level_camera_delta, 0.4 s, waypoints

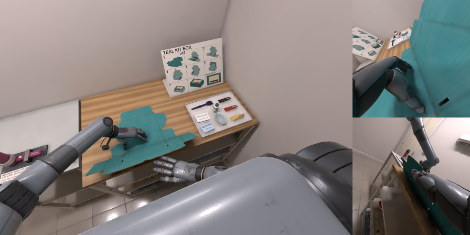R -9 673 137, -34 93 12, -88 -36 31, 28, tips 58 103 74, 33 142 97, 6 152 101, -22 145 96. L -228 745 318, 13 98 -14, -89 5 -46, 96, tips 17 13 122, 29 -105 124, 6 -107 124, -18 -107 121. Base. Camera 1613, 0 84 55, 100 0 0

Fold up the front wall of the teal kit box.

R514584462502489510500i500500500r500499501 L499508499498500502500t500501500i500499500m500498501r500500500 B500500500
